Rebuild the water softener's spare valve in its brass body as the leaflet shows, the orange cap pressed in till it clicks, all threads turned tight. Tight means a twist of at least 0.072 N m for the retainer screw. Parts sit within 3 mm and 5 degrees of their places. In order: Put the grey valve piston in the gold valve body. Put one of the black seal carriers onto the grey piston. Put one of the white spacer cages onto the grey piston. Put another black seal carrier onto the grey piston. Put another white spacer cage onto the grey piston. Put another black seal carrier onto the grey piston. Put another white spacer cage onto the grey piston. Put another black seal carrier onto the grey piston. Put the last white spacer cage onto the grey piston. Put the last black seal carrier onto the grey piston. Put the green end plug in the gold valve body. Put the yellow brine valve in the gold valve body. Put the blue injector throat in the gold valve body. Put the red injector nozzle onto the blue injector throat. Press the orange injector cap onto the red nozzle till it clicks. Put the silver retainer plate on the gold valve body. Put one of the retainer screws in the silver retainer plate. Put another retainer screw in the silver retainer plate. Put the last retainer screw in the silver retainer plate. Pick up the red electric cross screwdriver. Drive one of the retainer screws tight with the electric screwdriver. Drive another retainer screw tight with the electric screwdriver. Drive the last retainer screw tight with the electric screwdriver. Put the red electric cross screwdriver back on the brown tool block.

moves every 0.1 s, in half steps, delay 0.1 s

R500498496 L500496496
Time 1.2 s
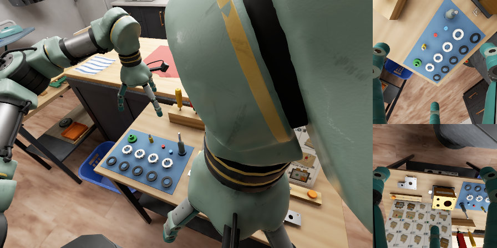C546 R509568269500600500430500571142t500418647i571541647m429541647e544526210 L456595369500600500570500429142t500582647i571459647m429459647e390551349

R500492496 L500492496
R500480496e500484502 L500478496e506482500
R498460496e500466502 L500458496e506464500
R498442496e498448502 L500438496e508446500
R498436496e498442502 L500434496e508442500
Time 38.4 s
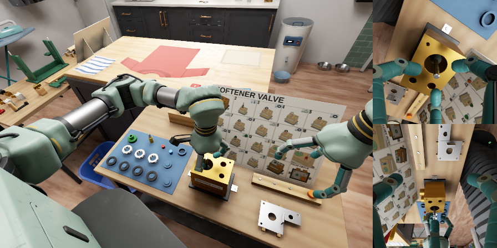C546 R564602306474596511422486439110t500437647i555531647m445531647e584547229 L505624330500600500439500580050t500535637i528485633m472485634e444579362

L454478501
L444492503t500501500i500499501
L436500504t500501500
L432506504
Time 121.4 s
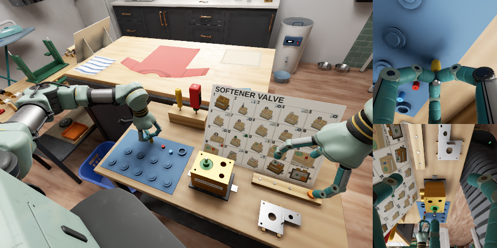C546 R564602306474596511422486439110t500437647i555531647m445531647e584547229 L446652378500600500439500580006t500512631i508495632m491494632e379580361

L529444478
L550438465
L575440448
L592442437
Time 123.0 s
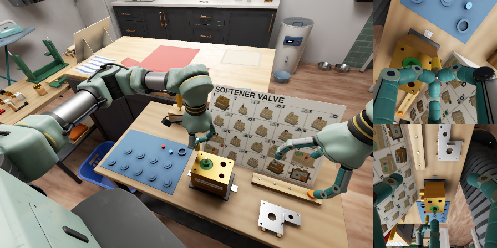C546 R564602306474596511422486439110t500437647i555531647m445531647e584547229 L501620342500600500439500580006t500513632i508496631m491494632e434572366

L556484459
L571486452
L571490450
L561494455
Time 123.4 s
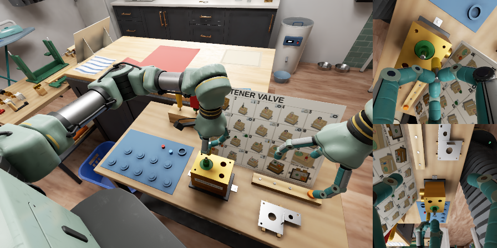C546 R564602306474596511422486439110t500437647i555531647m445531647e584547229 L511617335500600500440500580006t500513632i508496631m491494632e446570363

L546504467t500493496i497504498
L534514474m506507494
L521528483t500493495m506508494
L511536489i496504497
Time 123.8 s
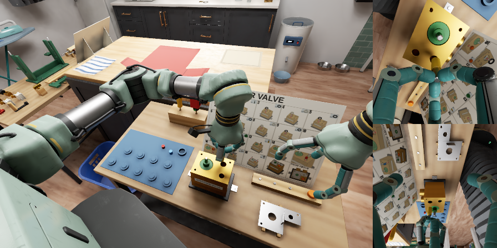C546 R565602306474596511422486439110t500437647i555531647m445531647e584547229 L520619329500600500439500580006t500513632i508496631m491494632e456570358

L502528496
L500516498
L498502500
hold
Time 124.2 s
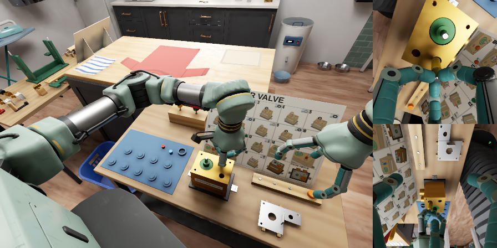C546 R564602306474596511422486439110t500437647i555531647m445531647e584547229 L521623329500600500439500580006t500513632i508496631m491495632e457574357

hold
Li497503498
hold
hold
L494498502
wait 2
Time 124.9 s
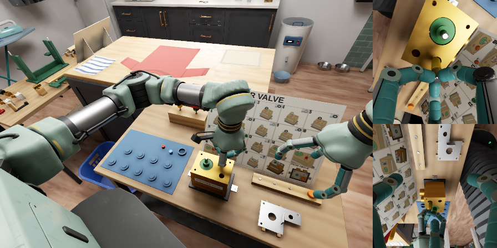C546 R564602306474596511422486439110t500437647i555531647m445531647e584547229 L521624329500600500439500580006t500513632i508496631m491495632e457574357

hold
L500502502
L504508502
L504514502
L500516500i498503499
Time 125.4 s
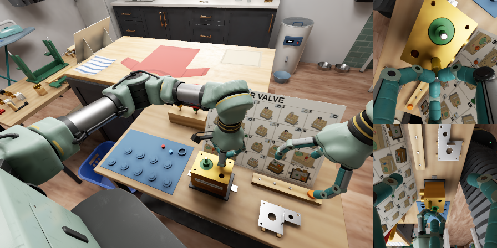C546 R564602306474596511422486439110t500437647i555531647m445531647e584547229 L521624329500600500439500580006t500513632i508496631m491495632e457574357

hold
hold
hold
hold
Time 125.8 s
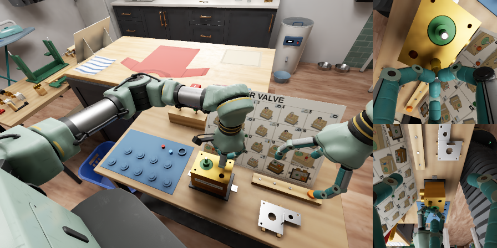C546 R564602306474596511422486439110t500437647i555531647m445531647e584547229 L521627329500600500439500580006t500513632i508496632m491495632e457576356

L498508500
L498520500
L498530500
L496530500
L496526500
